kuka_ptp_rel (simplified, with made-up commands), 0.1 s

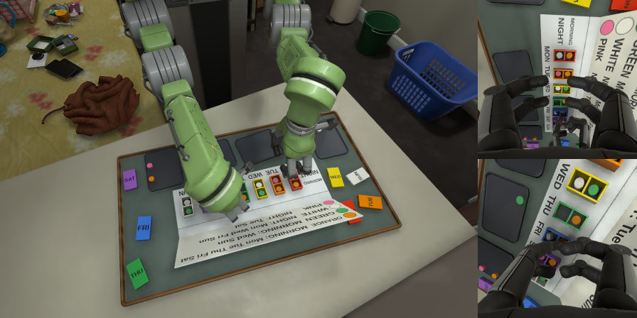R joints -9 32 41 28 122 154 98, 575 -86 53, -27 8 -96, 85 49 -19, 0, tips 0 -2 148, 18 11 108, -18 11 109, -18 -11 109. L joints -14 6 80 28 117 151 -46, 548 80 125, -1 0 -100, 100 4 -1, 25, tips 18 21 130, 18 -20 131, -18 -20 131, -18 20 130. Torso joints 646. Base. Camera 811 -106 666, -48 12 -87, 23 97 0

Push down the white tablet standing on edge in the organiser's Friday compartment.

R: PTP_REL {A1 -0.03, A2 0.30, A3 -0.81, A4 0.35, A5 0.42, A6 -0.50, A7 0.43}
L: PTP_REL {A1 -0.01, A2 -0.12, A3 0.13, A4 0.03, A5 -0.04, A6 0.04, A7 -0.02}
L: GRIP(25.3)
